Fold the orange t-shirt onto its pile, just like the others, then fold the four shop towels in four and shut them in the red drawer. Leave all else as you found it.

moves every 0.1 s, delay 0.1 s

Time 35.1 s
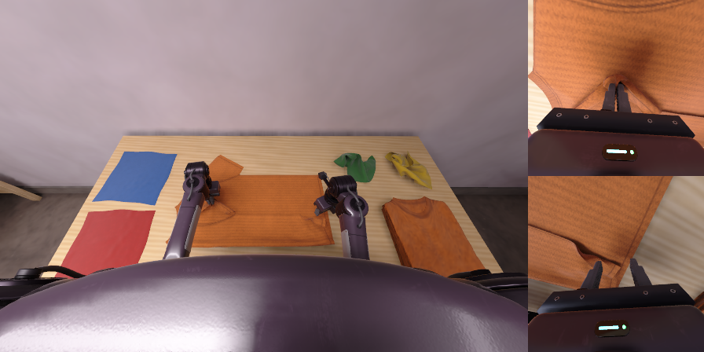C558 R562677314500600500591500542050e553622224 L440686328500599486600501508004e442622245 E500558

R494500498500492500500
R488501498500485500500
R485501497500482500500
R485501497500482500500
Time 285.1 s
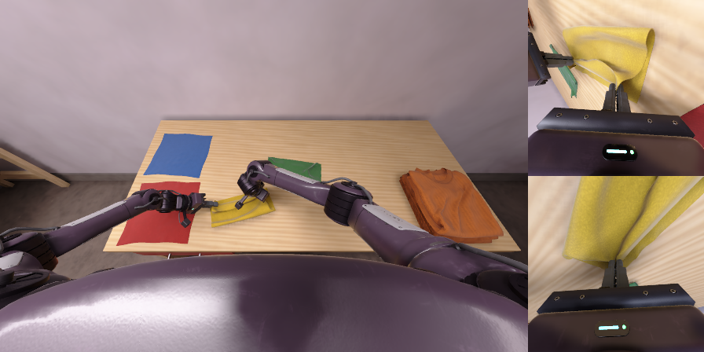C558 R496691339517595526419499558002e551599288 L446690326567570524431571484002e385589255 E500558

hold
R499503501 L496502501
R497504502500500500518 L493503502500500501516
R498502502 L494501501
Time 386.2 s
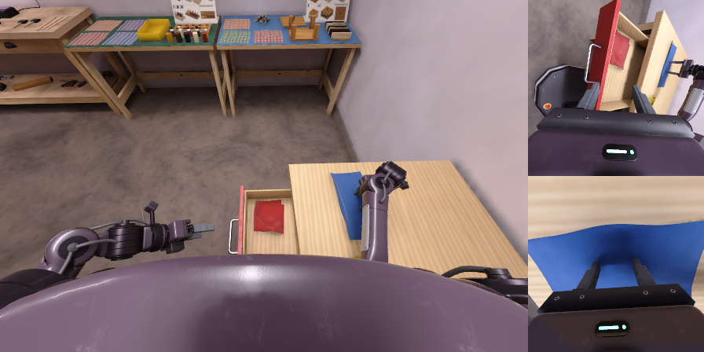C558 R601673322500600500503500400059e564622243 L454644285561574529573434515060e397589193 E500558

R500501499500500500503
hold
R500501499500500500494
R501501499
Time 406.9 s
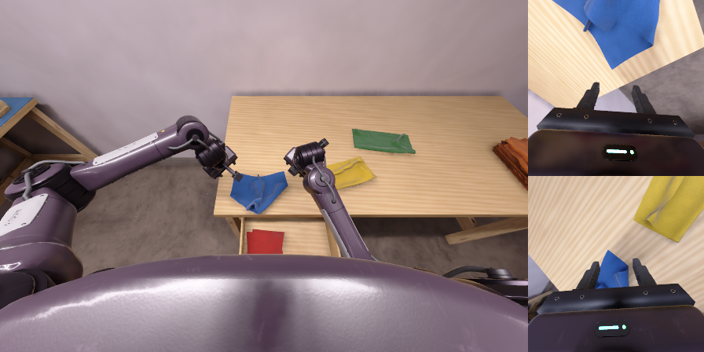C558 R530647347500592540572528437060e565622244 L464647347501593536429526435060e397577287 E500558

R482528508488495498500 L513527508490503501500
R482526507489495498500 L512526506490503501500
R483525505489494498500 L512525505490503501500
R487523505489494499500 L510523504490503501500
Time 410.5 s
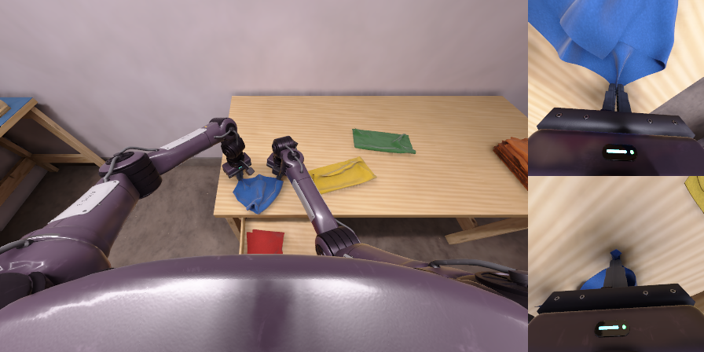C558 R518673352500600501584500446000e546615265 L473673352500600500421500439003e427583299 E500558

L501501497
R500501497 L501501497
hold
hold
hold
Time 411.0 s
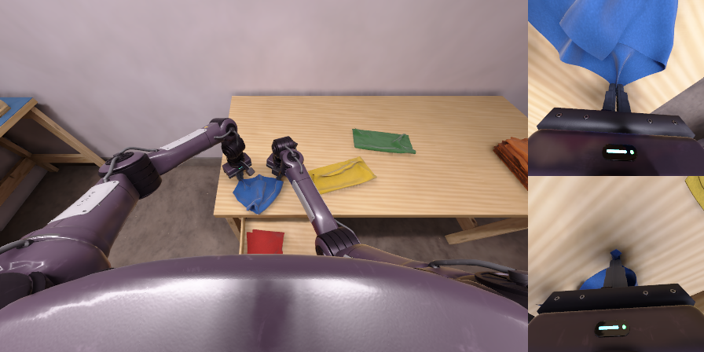C558 R517673351500600501584500446000e546616264 L473673351500600500421500439003e426583298 E500558

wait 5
R501494498 L500493498
R501487498 L500486498
R500482499 L500482499e496490503
R500483499 L500483498e497487505
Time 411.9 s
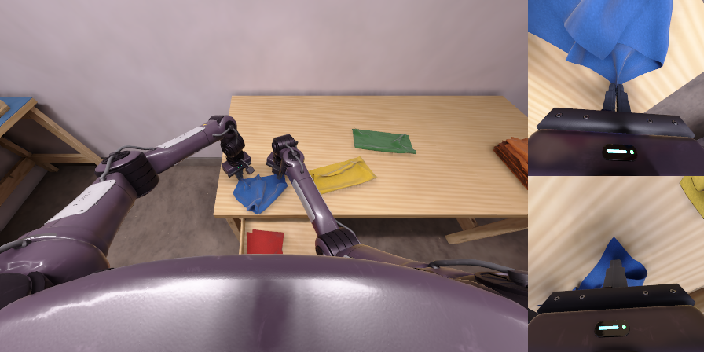C559 R517670351500600500584500446000e546616264 L473670351500600500421500439003e425582298 E500558

R501489499 L500489498e499490504
L500496499500500500500
hold
hold
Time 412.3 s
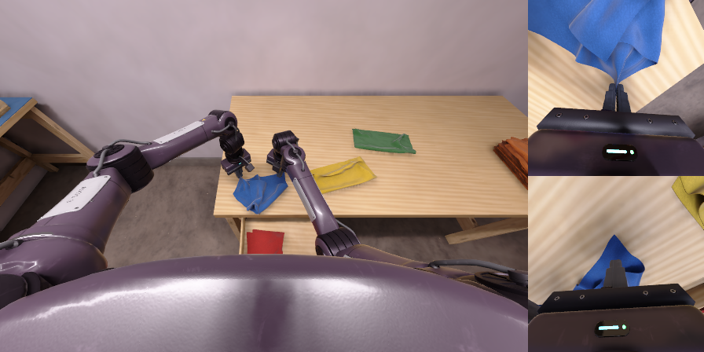C559 R517666351500600500584500446000e546616264 L473666351500600500421500439003e424578300 E500558

R500499499
hold
R500499499500500500540
R500499499500500500540
R501499499500500500540
R501499499500500500540
R501500499500500500540
R500500499500500500540
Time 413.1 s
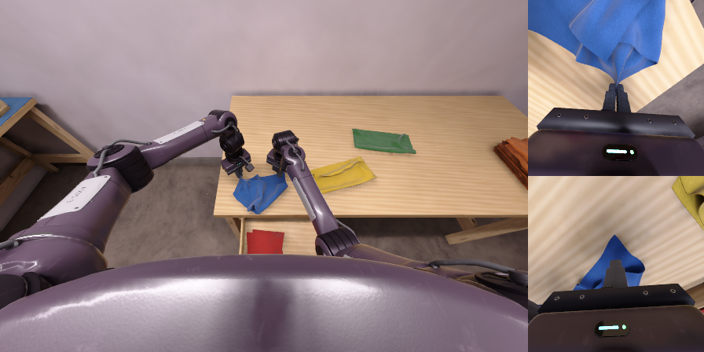C559 R517666351500600500584500446000e546616264 L473666351500600500421500439003e424578300 E500558

R500499499500500500540
R500499499500500500540
R501499499500500500531
hold
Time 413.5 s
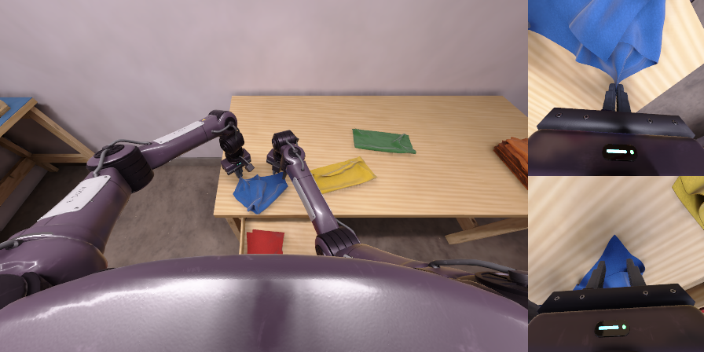C559 R517666351500600500584500446045e546616264 L473666351500600500421500439003e424578300 E500558

hold
hold
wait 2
R498508498500501500487
R497516497
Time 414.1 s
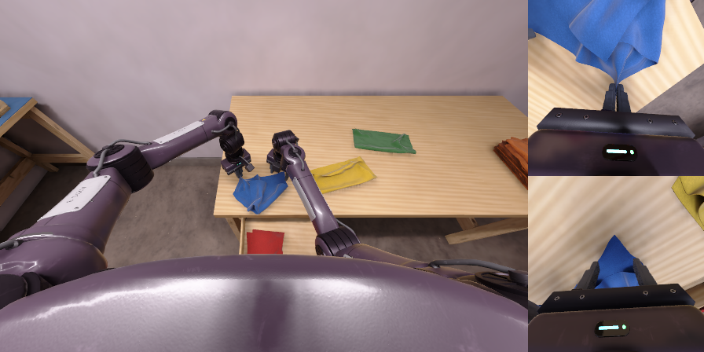C559 R518666351500600500584500446062e546615264 L473666351500600500421500439003e424578300 E500558

R498515497
R499510498
R500507498
R500506499
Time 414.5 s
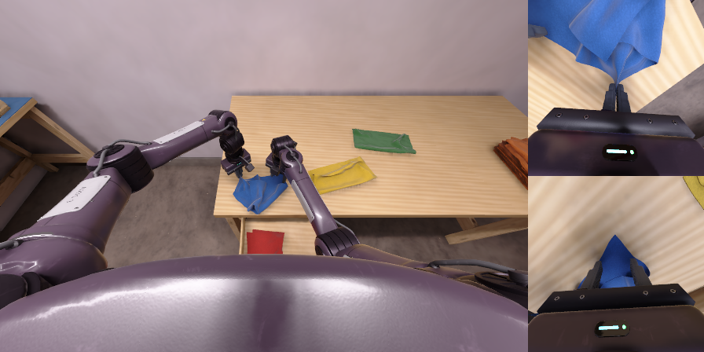C559 R517672350500600500583499445049e546616264 L473666351500600500421500439003e424578300 E500558

hold
hold
hold
R501503498499500500493
hold
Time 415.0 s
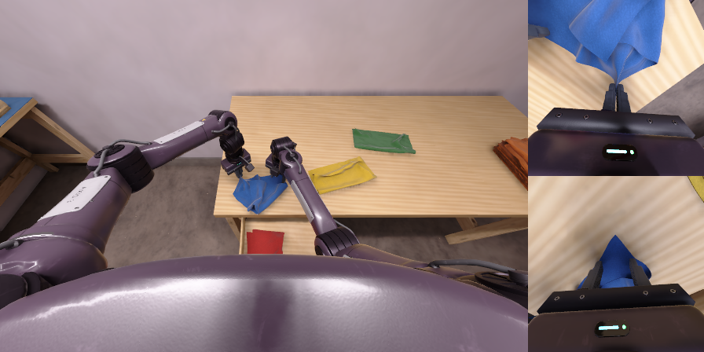C558 R516673351500600500583500445049e545616265 L473666351500600500421500439003e424578300 E500558

hold
R501503499500500500504
R501503498
hold
R501503498500500500494
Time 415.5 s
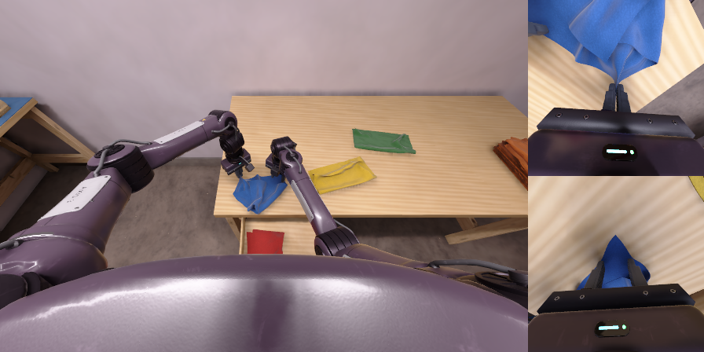C558 R516673351500600500583500445042e545616265 L473666351500600500421500439003e424578300 E500558

hold
hold
hold
hold
hold
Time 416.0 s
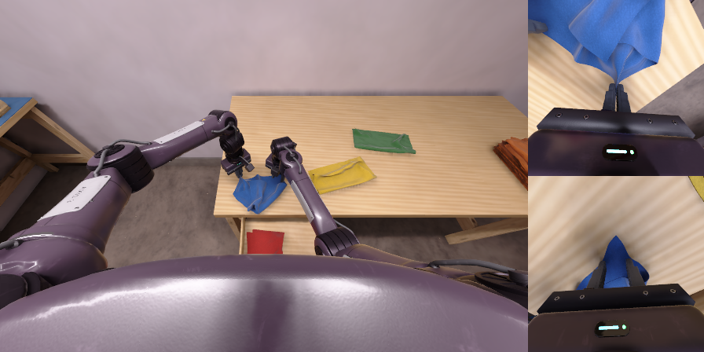C558 R516673351500600500583500445036e545616264 L473666351500600500421500439003e424578300 E500558

R501503498499500500493
hold
hold
hold
R501503498500500500494
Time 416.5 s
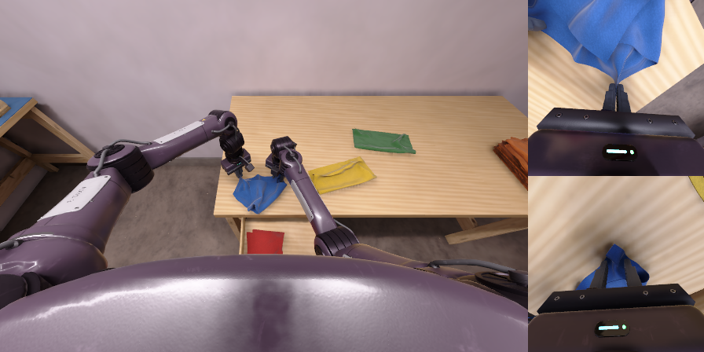C558 R516673351500600500583500445029e545615265 L473666351500600500421500439003e424578300 E500558

hold
hold
hold
R501503498500500500494
hold
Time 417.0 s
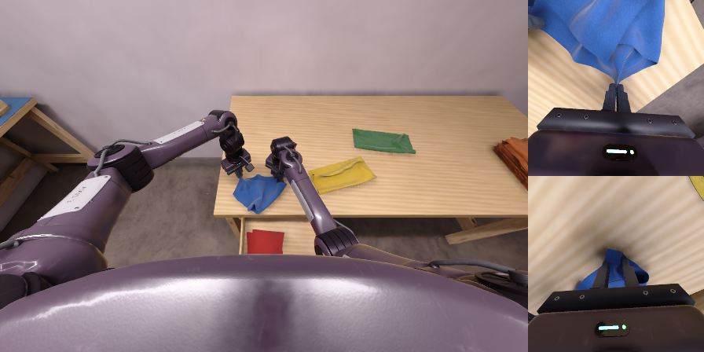C558 R516673351500600500583500445024e545615265 L473666351500600500421500439003e424578300 E500558

hold
hold
R501503498499500500493
hold
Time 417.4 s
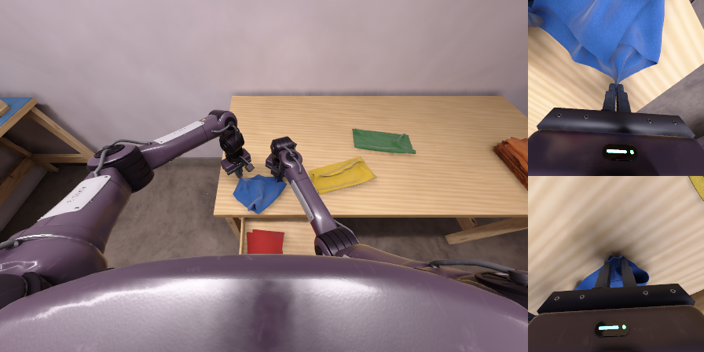C558 R516673351500600500583500445012e545616265 L473666351500600500421500439003e424578300 E500558

hold
hold
R501503498500500500496
hold
hold
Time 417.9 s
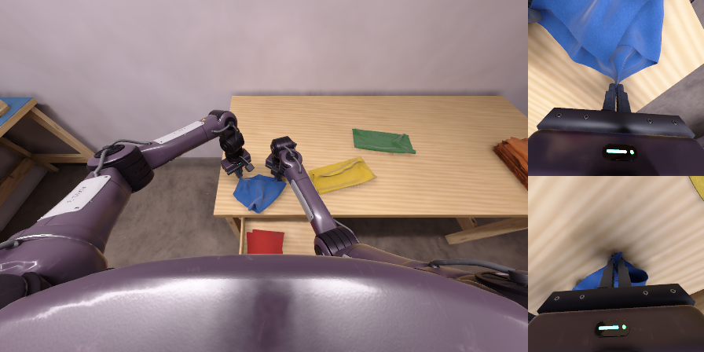C558 R516673351500600500583500445007e545615265 L473666351500600500421500439003e424578300 E500558

hold
R501503498500500500495
hold
hold
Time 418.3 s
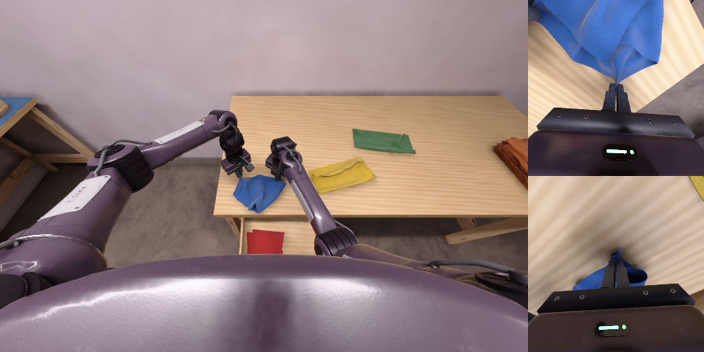C558 R516673351500600500583500445002e545615265 L473666351500600500421500439003e424578300 E500558

hold
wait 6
R502487499507502500500 L500491500508499500500e484494497
R504472500515503500500 L499483499516498500500e470491493
R503462499519503500500 L498479497519498499500
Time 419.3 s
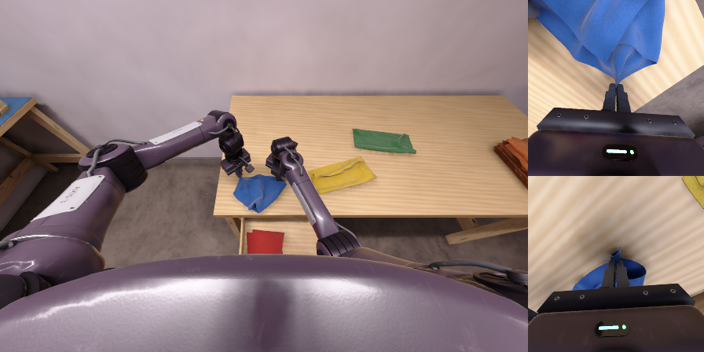C559 R517670350500600507582504444002e546616262 L473664351500600508422505438003e421577299 E500558

R503460499518503501500 L499478497518498499500
R503460501514504501500 L500471501514498499500
R504461504511504501500 L500464504511498499500
R505461506510504502500 L499460505510498499500
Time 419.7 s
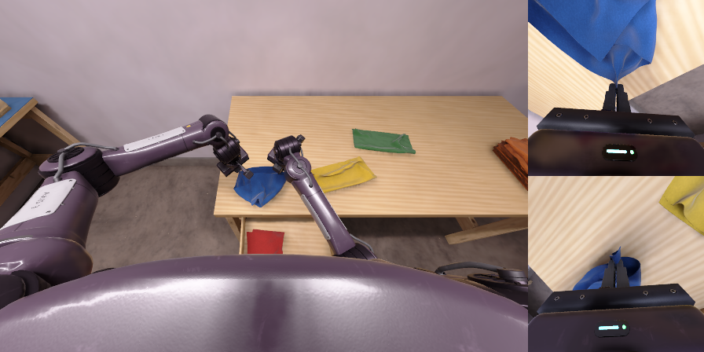C558 R518652352500595531579519442002e556620255 L472652352501595532424521439003e408575295 E500558

R505460505510504502500 L499460504510498500500
R505458503510504502500 L500459503510498500500e493483502
R505459503510504502500 L500459503510498499500e494473504
R506460506509503501500 L501460506509498499500e496467506
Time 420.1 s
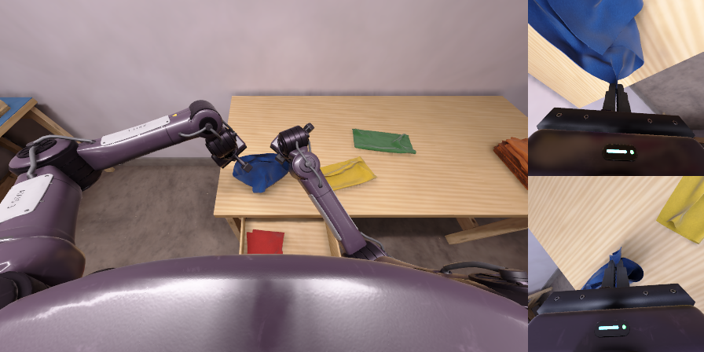C558 R520635354500589545575530441002e563619256 L472635353501589546426531441003e403568294 E500558

R506460509508502501500 L502460509508499499500e500466506
R505461511507502501500 L504461510507499499500e501466506
R505461512507502501500 L504460511507499500500e504467506
R506461511508501501500 L504460511507499500500e506464505
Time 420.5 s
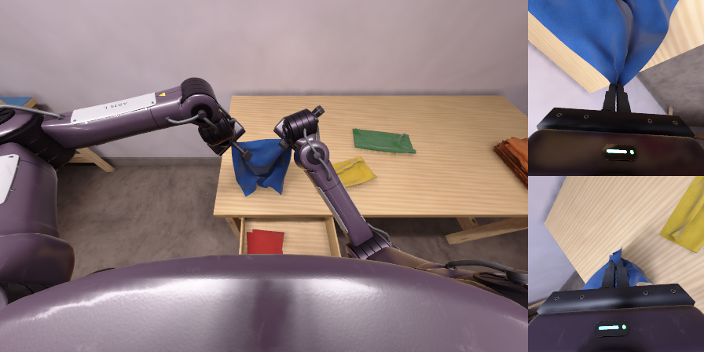C559 R522617358501583556573538443002e566617262 L473617358501582557428540443003e402553296 E500558

R506461510508501501500 L504461510507499499500e505464502
R506460511508502501500 L505460510508499499500e505468500
R506463510507502501500 L504463509507499499500e505474499
R504477506504501501500 L502477506e504483499
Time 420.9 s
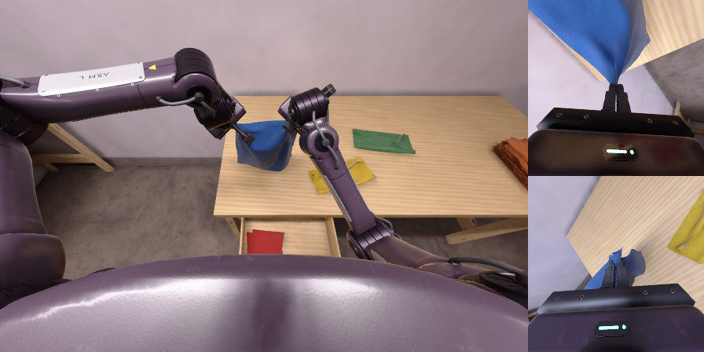C558 R524601364501576565571545446002e567613269 L474600363501576565429546447003e404538297 E500558

L501492502501500500500e502495500
R500499499 L500499499501500500500
L500499499
hold
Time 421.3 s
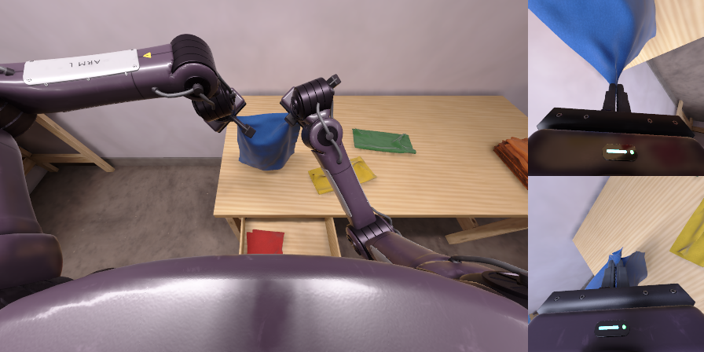C559 R525597365501575566570547446002e566612271 L475596364501574567429548448003e405533297 E500558

hold
hold
R500500498
hold
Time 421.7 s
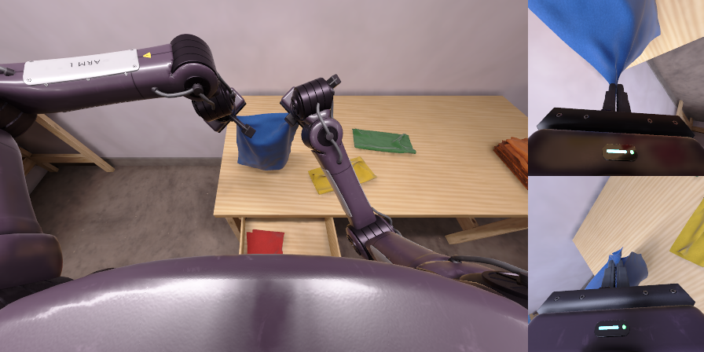C558 R525597364501575566570547446002e566612271 L475596364501574567429548448003e404533297 E500558

hold
hold
hold
hold
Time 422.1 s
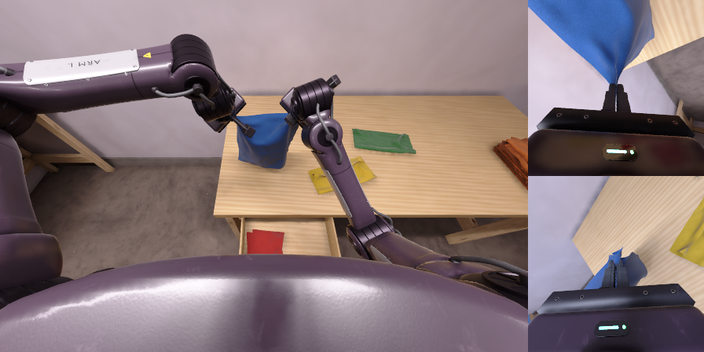C558 R525597364501575566570547446002e567612271 L475596364501574567429548448003e404533297 E500558

hold
hold
hold
hold
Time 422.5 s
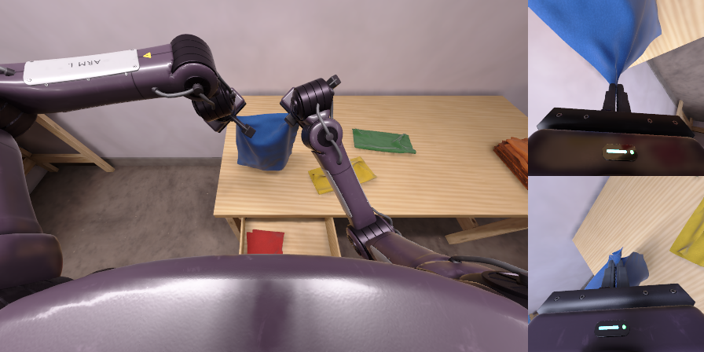C558 R525597364501575566570547446002e567612271 L475596364501574567429548448003e404534297 E500558

hold
hold
hold
hold
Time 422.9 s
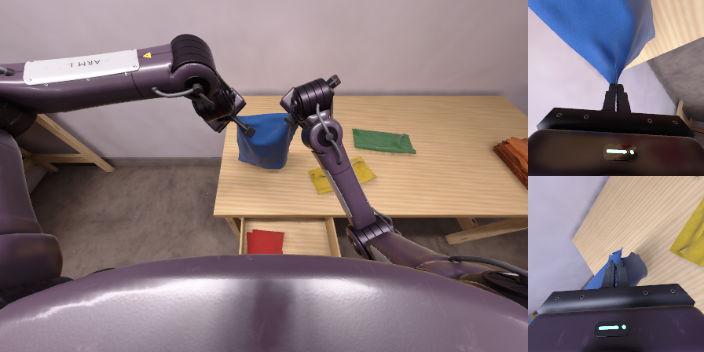C558 R525597364501575566570547446002e567612271 L475596364501574567429548448003e404534297 E500558

hold
hold
hold
hold
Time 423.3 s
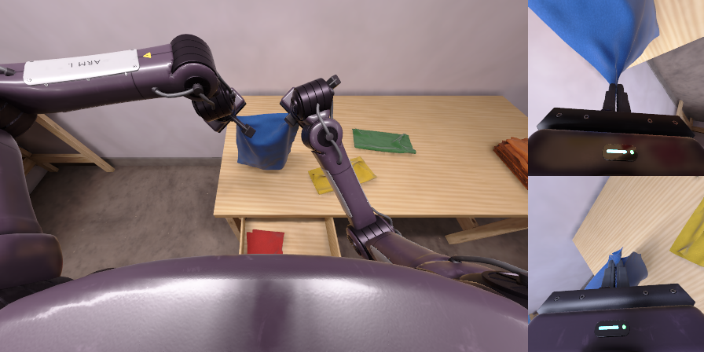C558 R525597364501575566570547446002e567612271 L475596364501574567429548448003e404534297 E500558

hold
hold
hold
hold
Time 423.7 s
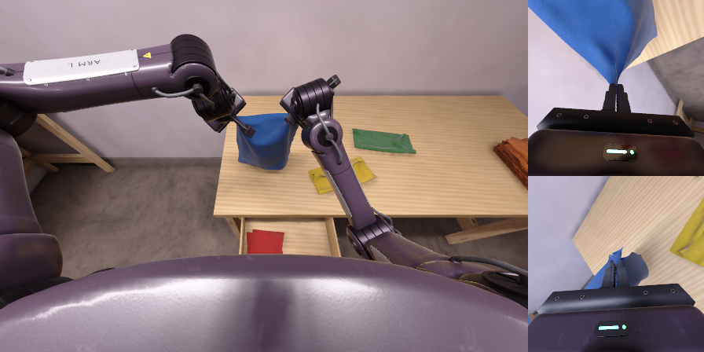C558 R525597364501575566570547446002e567612271 L475596364501574567429548448003e404534297 E500558

hold
hold
hold
hold
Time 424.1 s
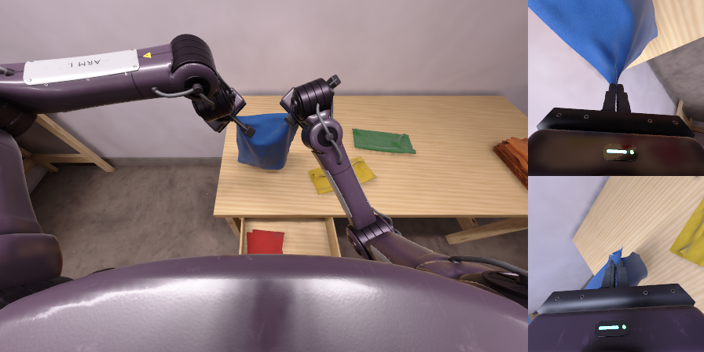C558 R525597364501575566570547446002e567612271 L475596364501574567429548448003e404534297 E500558

hold
hold
hold
hold
hold
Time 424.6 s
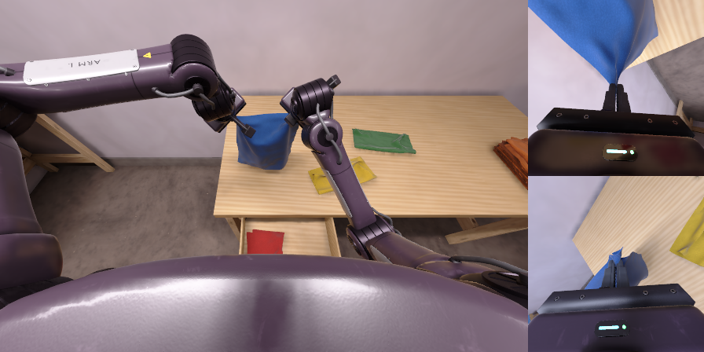C558 R525597364501575566570547446002e567612271 L475596364501574567429548448003e404534297 E500558

hold
hold
hold
hold
hold
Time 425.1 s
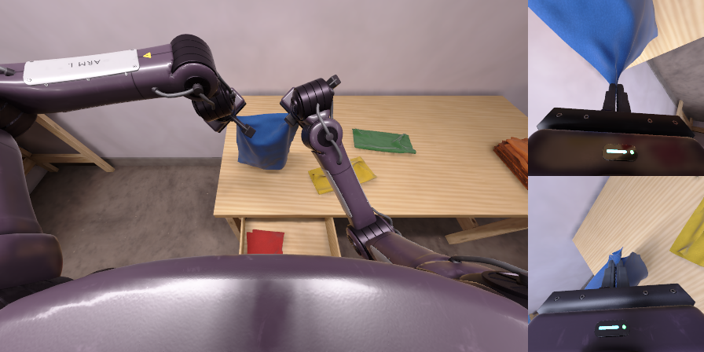C558 R525597364501575566570547446002e567612271 L475596364501574567429548448003e404534297 E500558

R501503507 L500503507
R501507516 L500507515
R501510520 L500510519
R500510519 L500510519
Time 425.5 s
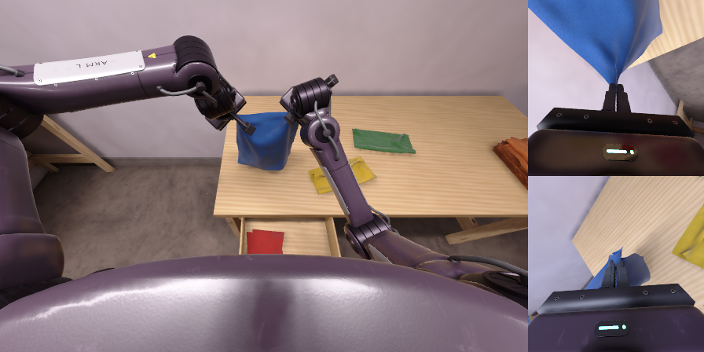C558 R525599369501575566570547446002e565612272 L474599369500574567429548448003e405535298 E500558

R501509517 L500509517
R501509515 L500510515
R501511511 L500511511500500500500
R501513506500500500500 L500513506499500500500
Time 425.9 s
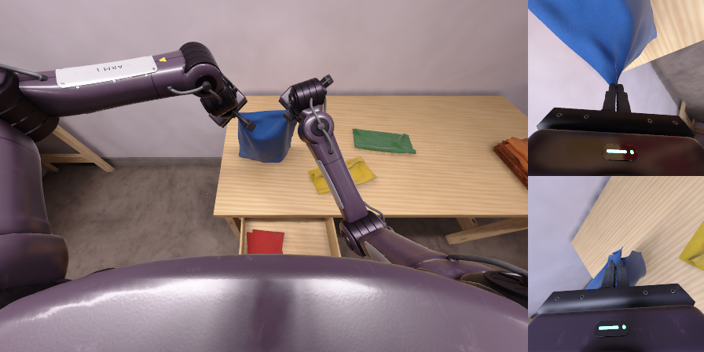C559 R525603376501575566570547446002e562611273 L474603376500574567429548448003e407538299 E500558

R501515502499500500500 L500515502
R501515499 L500515499499500500500
R501515493499500501500 L500515493
R501515488498500500500 L500515487499500500500
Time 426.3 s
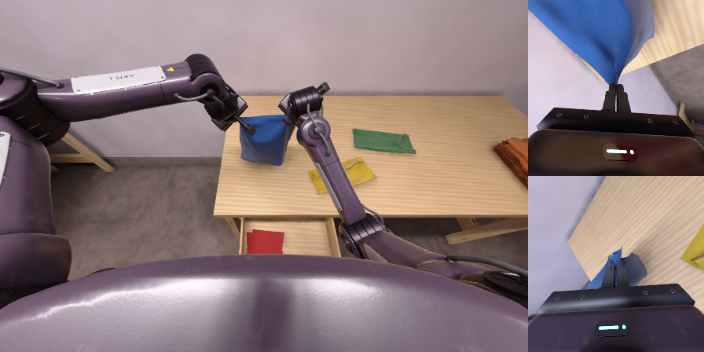C559 R526610378501576565570546446002e562612272 L474610378500576566429547447003e408541300 E500558

R501515482498500500500 L500514482498500500500e498502498
R500514478 L500514479
R500515477499500500500 L501514477499500500500
R501515477498500500500 L501515476498500500500
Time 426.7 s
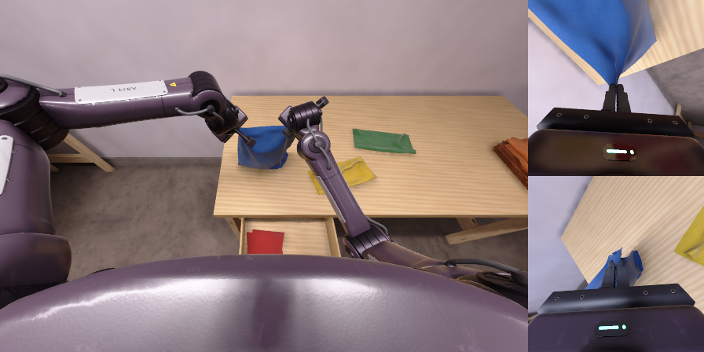C559 R525618370501577563570545445002e564615266 L474617370500577564429545446003e407542299 E500558

R501515477498500500500 L500515477
R500515477498500500500 L500515477499500500500
R500514477 L500515477498500500500
R501514477499500500500 L500514477
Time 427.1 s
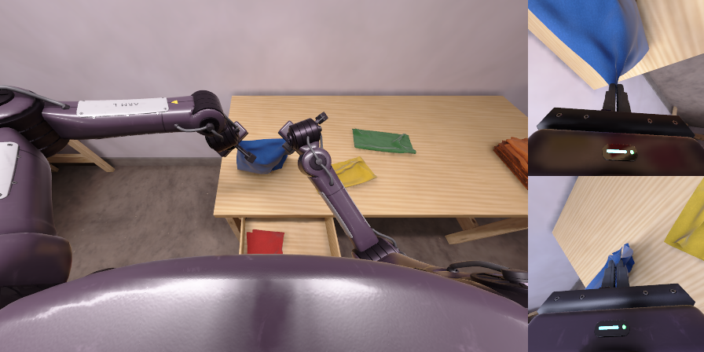C558 R526624361500579561570543443002e569618258 L474624360501579562429544445003e405546298 E500558

R500515476498500500500 L501515477498500500500
R500515477 L501515477498500500500
R500515477498500500500 L500514477498500500500
R501515477498500500500 L500515477498500500500e500505500
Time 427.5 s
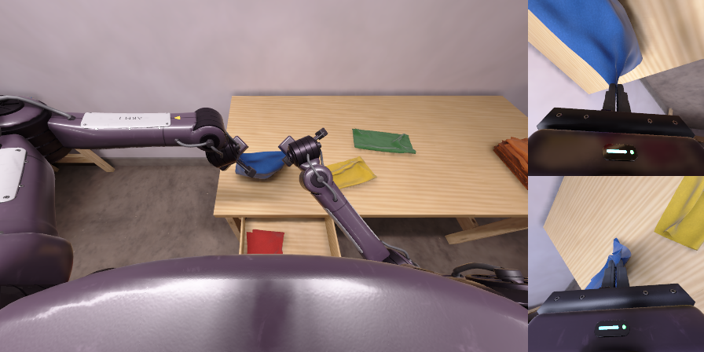C558 R525631351501580559570542443002e575618251 L474631351501580560429542443003e404549298 E500558

R500515477498500500500 L500516477498500500500
R500515477498500500500 L501515477498500500500
R500515477498500500500 L500515477498500500500
R500515477498500500500 L500515477498500500500
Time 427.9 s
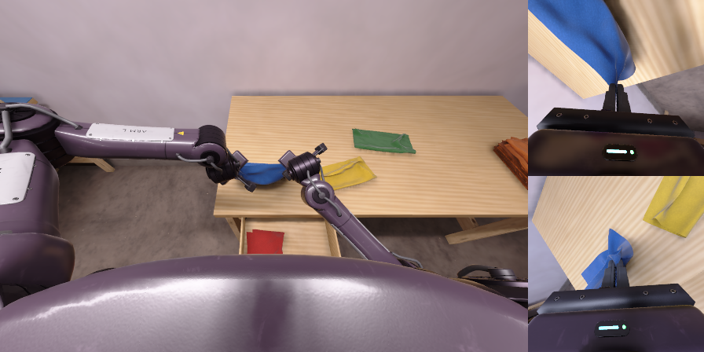C558 R525638341500582557570540441002e581618245 L474638341501582557429541442003e404552298 E500558

R500515477497501500500 L500515477498500500500
R500514479 L501514478498500500500
R500508486499500500500 L501508486
L500502495
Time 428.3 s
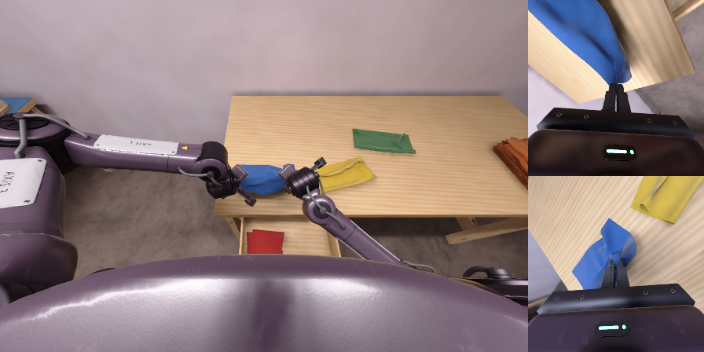C558 R525644332501584554570538440002e587616241 L474644332501584555429539441003e404556298 E500558

R500500499
hold
hold
hold
hold
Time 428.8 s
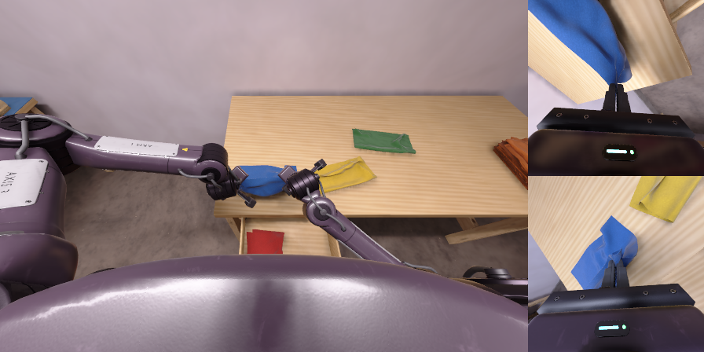C558 R525645332501584554570538440002e588616240 L474645332501584555429539441003e404556298 E500558

R500499500
hold
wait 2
R501502509498500500500 L502503509498500500500
R503505518495500500500 L503506519495500500500
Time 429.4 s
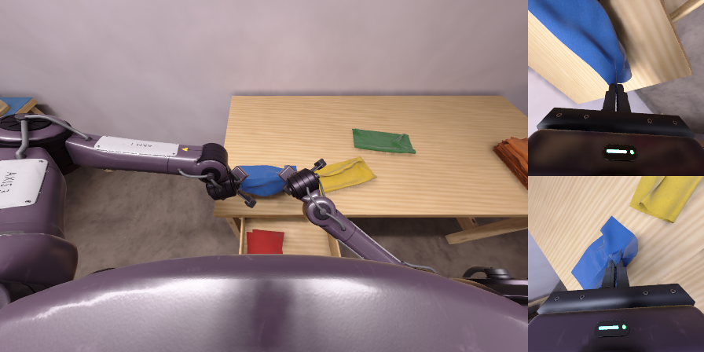C558 R525645332501584554570538440002e588616240 L474645332501584555429539441003e404556298 E500558

R503508522494500500500 L503507523494500500500e508497505
R503509522494500500500 L503508522494500500500
R504510520493501500500 L504510520493500500500
R504512518491501500500 L504512517491500500500
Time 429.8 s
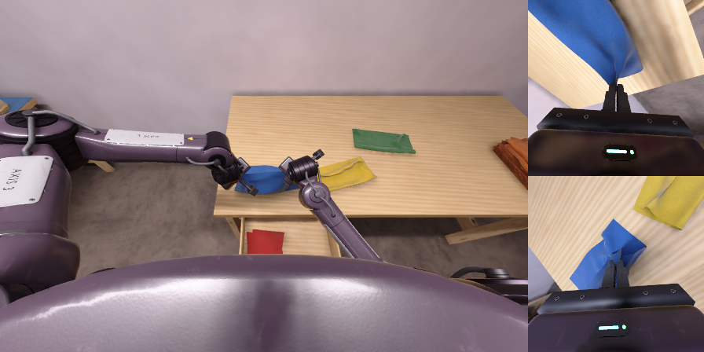C558 R527648341500588547570533437002e573621241 L475648341500588547429534438003e407556299 E500558

R504512518491500500500 L504512517490500500500
R504513517491500500500 L503513518490500500500
R503515516489500500500 L502515516489500500500
R503516514488500500500 L503517514488500500500
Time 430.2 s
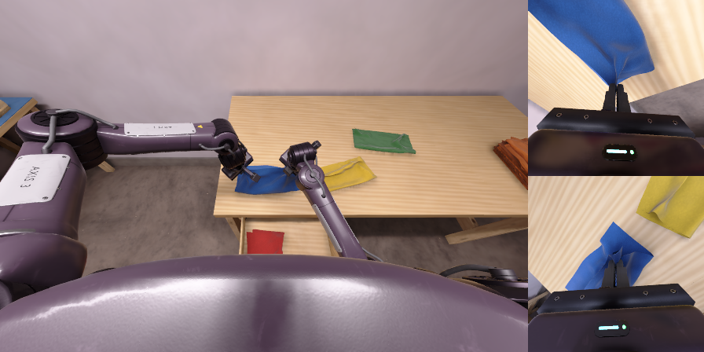C558 R528654350501594534570524433002e560621248 L477654350500594534429524434003e413558302 E500558

R503517513488500500500 L503517514488500500500
R503518512487500500500 L502518512488500500500
R502519510487500500500 L502519510487500500500
R501519507488500500500 L501519508487500500500
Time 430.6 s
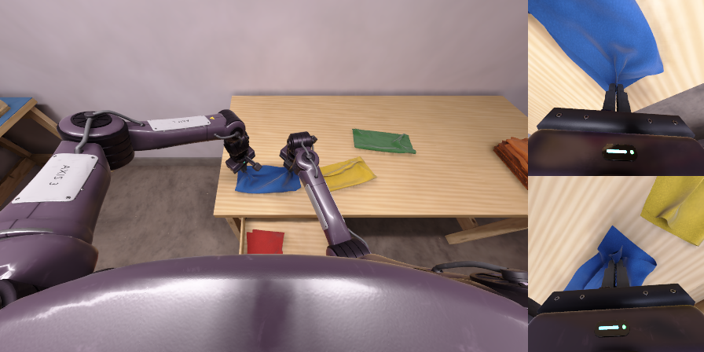C559 R530662356500599515570511430002e552618260 L478662356500599516429511430003e424562305 E500558

R501511504493500500500 L501511503
R500502500 L500502500498500500500
R500498497500500500500
hold
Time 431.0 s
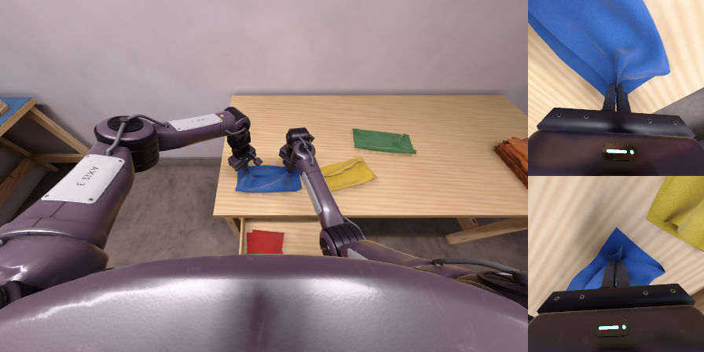C559 R529668358500600503570502429002e548614266 L478668358501600503429503430003e433565306 E500558

L500499499
hold
R500500501
R500500500
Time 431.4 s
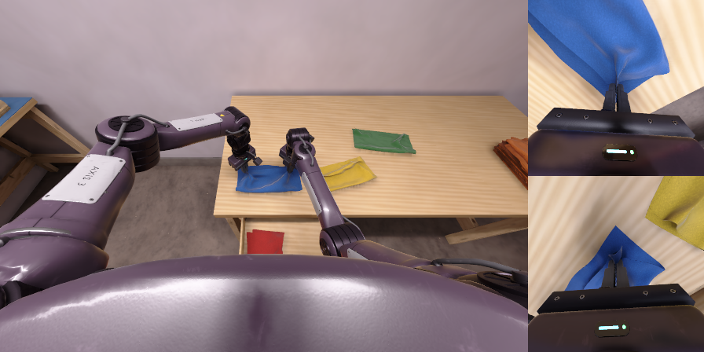C559 R530668358500600503570502429002e549615267 L478668358501600503429503430003e434565306 E500558

hold
hold
R501499499
R501502500499500499500 L500502499
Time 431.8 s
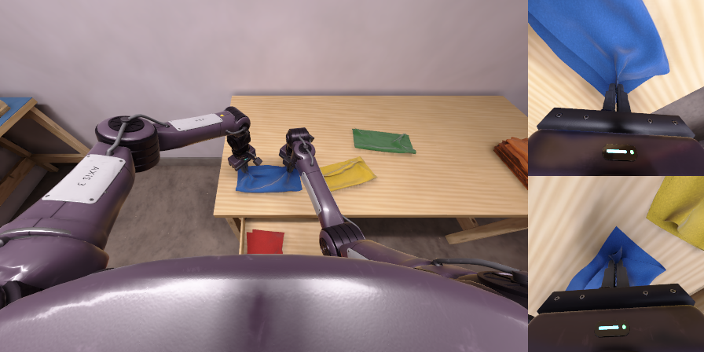C559 R530668358500600503570502429002e548614267 L478668358501600503429503430003e434565306 E500558

R501507500498500500500 L501506499499500500500
R501510500498500500500 L501510499498500500500
R501510501498500500500 L501511499498500500500
R501507500499500500514 L501508499498500500514
